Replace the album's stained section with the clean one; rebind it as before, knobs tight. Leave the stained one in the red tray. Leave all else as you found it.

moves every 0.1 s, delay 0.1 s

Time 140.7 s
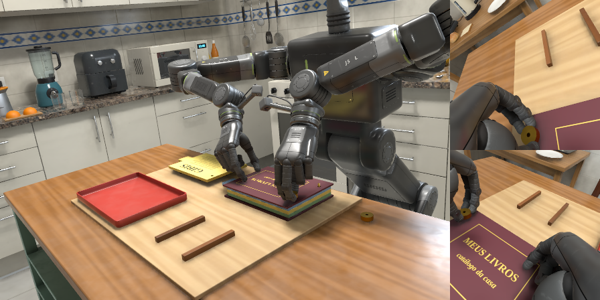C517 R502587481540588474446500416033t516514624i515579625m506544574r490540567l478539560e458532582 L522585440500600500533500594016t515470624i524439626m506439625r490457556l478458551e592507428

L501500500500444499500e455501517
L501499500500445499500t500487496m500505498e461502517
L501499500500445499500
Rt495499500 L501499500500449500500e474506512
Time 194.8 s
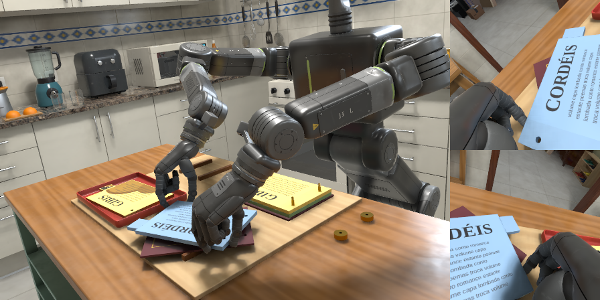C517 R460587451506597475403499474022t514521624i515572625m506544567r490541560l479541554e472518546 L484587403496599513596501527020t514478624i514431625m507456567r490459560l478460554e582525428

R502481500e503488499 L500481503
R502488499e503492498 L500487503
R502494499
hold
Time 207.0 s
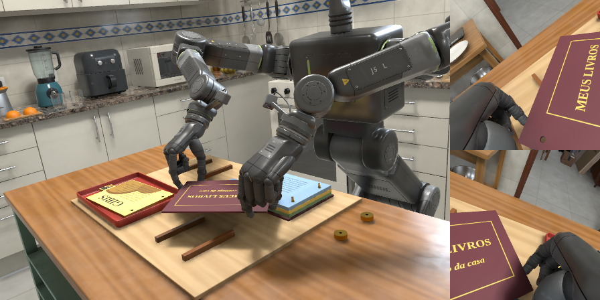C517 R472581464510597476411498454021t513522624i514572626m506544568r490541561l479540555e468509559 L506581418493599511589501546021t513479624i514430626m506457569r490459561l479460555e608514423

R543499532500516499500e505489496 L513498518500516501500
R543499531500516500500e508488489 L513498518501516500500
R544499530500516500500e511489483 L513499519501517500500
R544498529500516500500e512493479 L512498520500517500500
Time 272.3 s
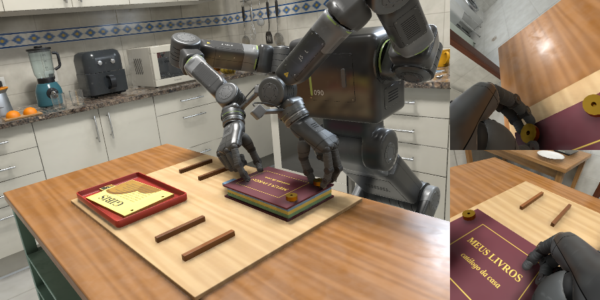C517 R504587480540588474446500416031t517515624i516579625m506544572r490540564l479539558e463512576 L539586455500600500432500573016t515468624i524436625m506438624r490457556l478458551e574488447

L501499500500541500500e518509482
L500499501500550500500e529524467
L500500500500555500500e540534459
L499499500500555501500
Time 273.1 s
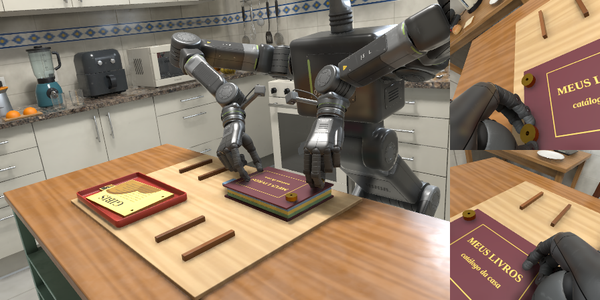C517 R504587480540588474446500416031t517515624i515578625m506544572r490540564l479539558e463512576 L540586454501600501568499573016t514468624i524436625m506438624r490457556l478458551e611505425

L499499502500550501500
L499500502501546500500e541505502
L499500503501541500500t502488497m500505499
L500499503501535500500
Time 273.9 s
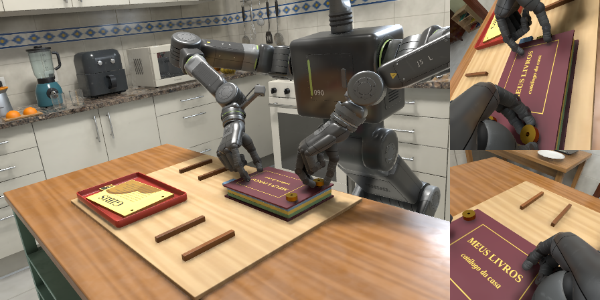C517 R504587480540588475446500416031t517515624i516579625m506544572r490540564l479539558e463512576 L539586454500600498596499471016t514469624i524437625m506439624r490457556l478458551e631508426

L500500502502530500500t503486496i499505498m501504498e500531492
L500500503501531500500e495530492
L500500503501538499500e484529493
L500499503501547499500
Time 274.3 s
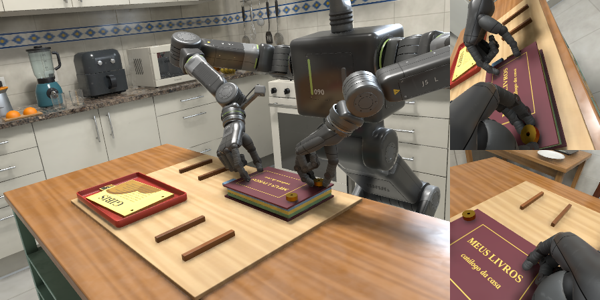C517 R504587480540588475446500416031t516515624i516578625m506544572r490540564l479539558e463511576 L539586454500600499577499437016t514469624i524437625m506439624r490457556l478458551e631518424

L500499503501553499500
L500499503501555500500
L501499503501556500500e451504500
L501499503500556499500
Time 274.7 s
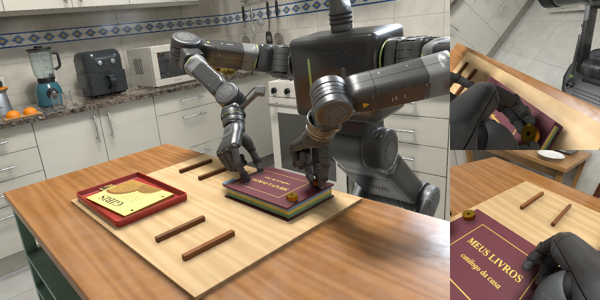C517 R504587480540588475446500416031t517514624i516578625m506544572r490540564l479539558e463511576 L539586454499600500501500400016t515469624i524437625m507439624r490457556l478458551e611525421

L501499503500556499500e450498507
L501499502500556499500e451490511
L501499502500556499500
L501499501499556499500e461494513
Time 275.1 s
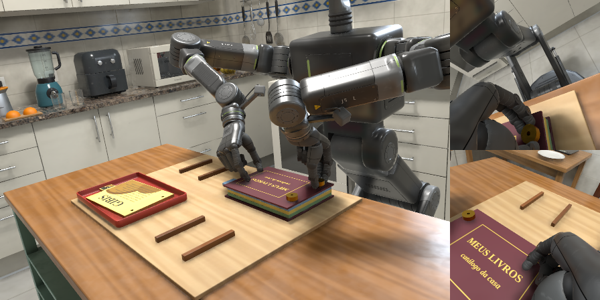C517 R504587480540588475446500416031t517515624i516578625m506544572r490540564l479539558e463511576 L539586455499600500436499423016t515469624i524437625m507439624r490457556l478458551e596524424

L501499501499556499500e467487514
L501499501499555499500e473481514
L501499500499549499500e482482511
L501499500499541500500e486480511
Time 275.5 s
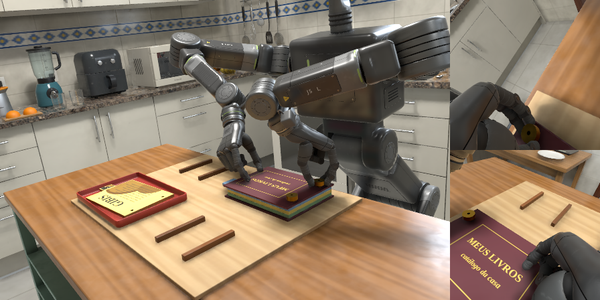C517 R504587480540588475446500416031t517515624i516579626m506544572r490540564l479539558e463512576 L539586455500600500400500501016t516469624i524436625m507439624r490457556l478458551e581517430

L501499500500527500500
L500499500500512499500
hold
hold
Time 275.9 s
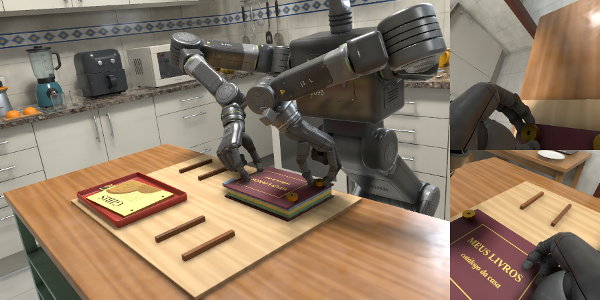C517 R504587480540588475446500416031t517515624i516579626m506544572r490540564l479539558e463512576 L539586455500600500403500526016t516468624i524436625m507439624r490457556l478458551e579514432

L501499500500498501500t500489497m499504499
L501499500500495501500t500495499i499503500m500502500
L501498500500485500500t501500500i500499500m501500500
L501498500500472500500t501501500i500499500m501499500e504500498
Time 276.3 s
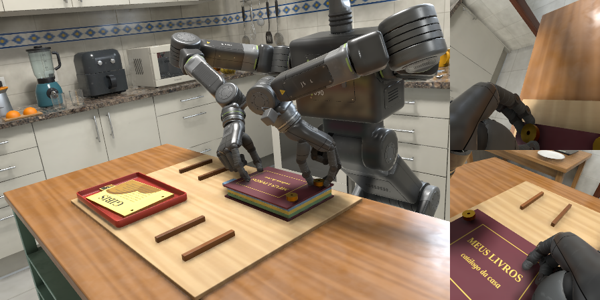C517 R504587480540588474446500416031t517515624i516579626m506544572r490540564l479539558e463512576 L539586455500600500401500516018t515469624i524435625m507438625r490457556l478458551e579514431

L501498500500459500500t501501500i500498500m500498500
L500497500500450500500t501501500i500497500
L501498500500446500500t501503500i500496500m500497499e523505489
L501499500500445501500t500505500i500496500m500495500r500500503l500502504
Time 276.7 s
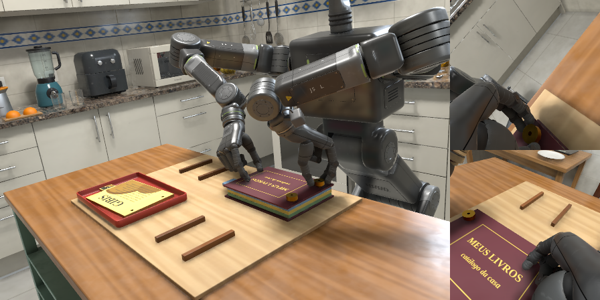C517 R504587480540588475446500416031t517515624i516579626m506544572r490540564l479539558e463512576 L539585455500600500414500450023t516472624i524432625m507435625r490457556l478458551e586516428

L501499500500445501500i500499500r500501504l500501503e535501488
Re498507500 L501500500500445500500r500502507l501502505
L501499500500445500500r500501504l500500503e544501490
L501499500500445500500r500499503l500500503
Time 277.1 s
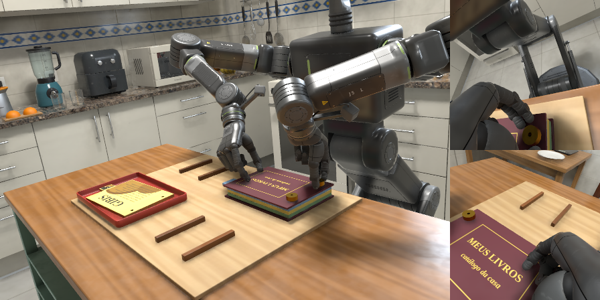C517 R504587480540588475446500416031t517515624i516579626m506544572r490540564l479539558e463512576 L539586455501600499477499403030t515476624i524431625m507431625r490459562l478460556e602517423

L500497500500445501500m499499500r500500502l500500502e549495496
L501499501500446501500i500499500r500500502
L501499501500447501500l501500501e545491503
L501500501500449500500r500501501l501500501
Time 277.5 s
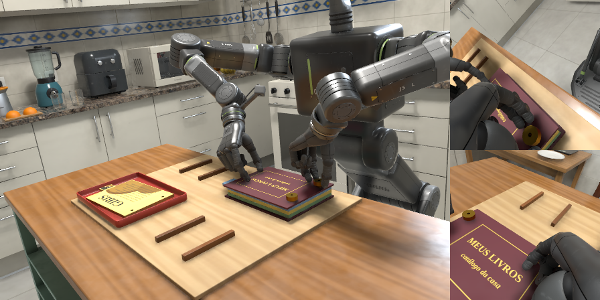C517 R504587480540588475446500416031t517515624i516579625m506544572r490540564l479539558e463512576 L539585454501600499546499411031t515476624i524430625m506430625r490459564l478460558e618515423

L500498501500457501500r500501501e524481508
L500499502500466501500r500501501
L499499501500472500500l500501501
L499498501500473500500r500500501
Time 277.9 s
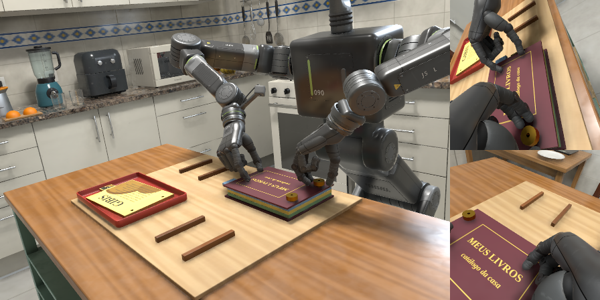C517 R504587480540588475446500416031t517515624i516579626m506544572r490540564l479539558e463512576 L539585454500600500590500456031t515476624i524430625m506430625r490460566l479461559e629506426

L500499501500474500500e500483506
L501499501500475500500e504499501
L500499501500474500500e505514496
L499499500500475500500e505521493
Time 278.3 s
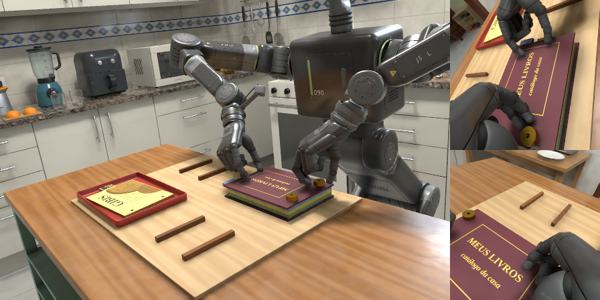C517 R504587480540588474446500416031t517515624i516579626m506544572r490540564l479539558e463512576 L540585455500600500599500487031t515476624i524430625m506430625r490460566l479461560e629502428

L499499500500471500500e499525492
L500499500500461500500e488529491
L500499499499453500500e472523491
L499499499499449500500
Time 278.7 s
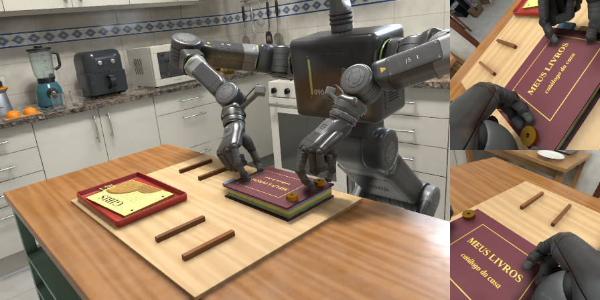C517 R504587480540588475446500416031t517515624i516579625m506544572r490540564l479539558e463512576 L540585454501600500590499544031t515476624i524430625m506430625r490460566l479461560e625515423

L498499501500447500500e439494500
L499499501500445500500
L500499501499444499500e434489511
L500499501499444499500e439492514
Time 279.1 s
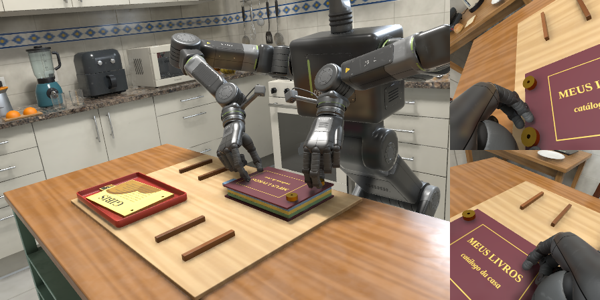C517 R504587480540588475446500416031t517515624i516579626m506544572r490540564l479539558e463512576 L539585454500600501532499595031t515476624i524430625m506430625r490460566l479461560e600512425

Re499502499 L500499501499444499500e449490517
L501501501500444499500e458483520
L501499500500448499500e467479521
L501499501500462499500e480483515
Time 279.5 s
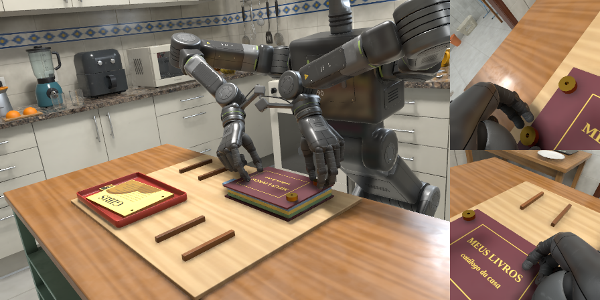C517 R504587480540588475446500416031t517515624i516579626m506544572r490540564l479539558e463512576 L539585454500600500454500589031t515476624i524430625m506430625r490460566l479461560e582507432

L501500502500476499500e485476517
L501501502501483499500e480449538
L500499499500484500500e480443546
L500497498499488501500e489467530
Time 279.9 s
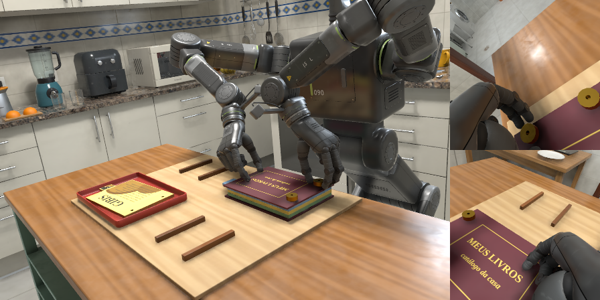C517 R504587480540588475446500416031t517515624i516579626m506544572r490540564l479539558e463512576 L539586455500600500430500571031t515476624i524430625m506430625r490460566l479461560e574490445

hold
hold
hold
hold
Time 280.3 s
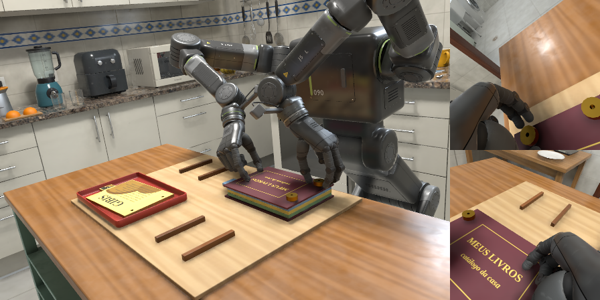C517 R504587480540588474446500416031t517515624i516579625m506544572r490540564l479539558e463512576 L539586454500600500427500568031t515476624i524430625m506430625r490460566l479461560e574487448

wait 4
Lt500495500i500504500m500504500
L501500500500501500500i500509500m500509500
Lt500495500i500507500m500506500
L501499500500501500500t500495500i500505500m500504500e502504495
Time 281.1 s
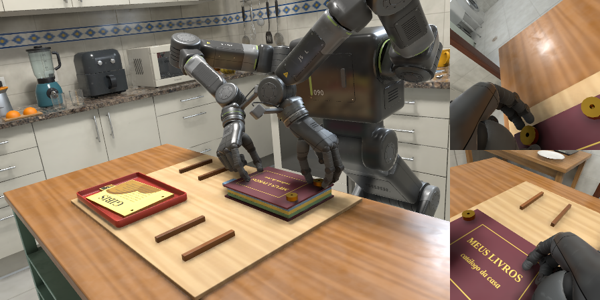C517 R504587480540588474446500416031t517515624i516579625m506544572r490540564l479539558e463512576 L539586454500600500427500569021t516472624i524436625m506436625r490460566l479461560e574488448

L501499501500503500500t499500500i500501500m501500500e504506492
L501500501500506500500t500495498i499502499m500503499r500500499l500500499e504505493
L501499500500516500500t500490497i499505498m500506498r500500497l501500498
L501499500500528500500t501486496i499507498m499507497l501499497
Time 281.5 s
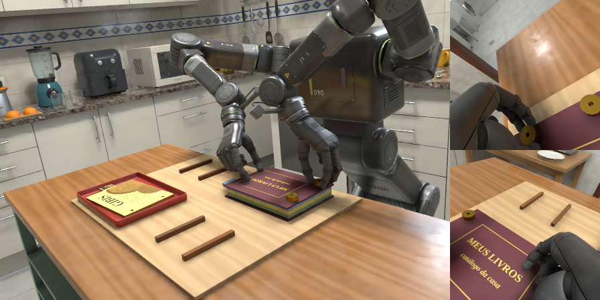C517 R504587480540588474446500416031t517515624i516579625m506544572r490540564l479539558e463512576 L539586454500600500432500574019t516471624i524437625m506437625r490460566l478461559e575489445

L501499501500541500500r500500497e520509481
L501499500500550500500t500486496r500500497l501500497e533527464
L501499499501553500500i499507498m500506498r500500497l500500498e542531462
L501499499500554501500r500500497l500500498
